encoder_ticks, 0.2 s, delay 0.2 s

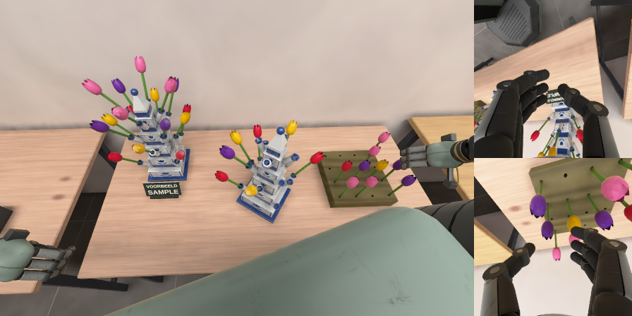R joints 105 122 -112 99 -58 -9 -2, 284 -716 254, 37 -16 -91, 42 91 1, 56, tips 0 -38 145, 23 35 146, 0 36 147, -23 36 146. L joints 101 94 -113 131 -68 0 -10, 346 363 276, 10 -25 -96, 71 70 -10, 14, tips 0 16 145, 23 -15 146, 0 -15 147, -23 -15 147. Torso joints 856. Base. Head -19 55. Camera 115 -24 832, 54 -18 -82, -32 -95 0
3239,3438,779,3171,1389,1948,2030,56,0,-38,145,23,35,146,0,36,147,-23,36,146,3201,3118,763,3534,1270,2049,1938,14,0,16,145,23,-15,146,0,-15,147,-23,-15,147,856,0,0,2048,1833,2679

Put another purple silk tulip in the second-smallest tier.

3240,3435,778,3170,1389,1948,2031,56,0,-38,145,23,36,147,0,37,147,-23,36,147,3201,3116,762,3533,1270,2049,1939,14,0,17,145,23,-15,146,0,-15,146,-23,-15,147,856,-10,5,2017,1833,2679
